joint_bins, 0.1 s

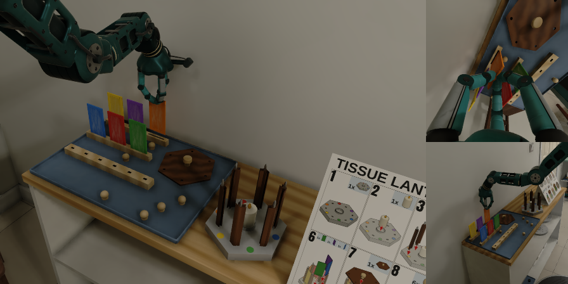R joints -47 35 58 -11 -53 -163, 477 395 167, 2 1 -100, -84 -54 -2, 0, tips 0 -11 152, 5 3 150, -5 3 150. Torso joints 826. Base. Camera 148 -474 668, 43 70 -57, 87 -48 8

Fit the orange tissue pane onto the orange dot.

134 122 151 124 107 133 75 128 128 128 128 128 128 128 128 128 128 128 128 128
